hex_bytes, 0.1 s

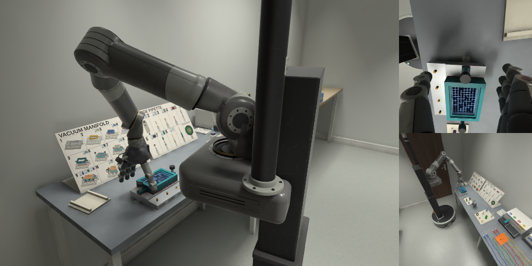R -266 578 994, 1 100 0, -79 1 62, 152, tips 0 -90 177, 30 91 178, 0 89 178, -30 91 178. Base. Camera 1467, 0 34 94, 100 1 0

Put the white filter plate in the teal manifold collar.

8018007BA8008008000D68008008008007F48028007F28048007F4802800800800
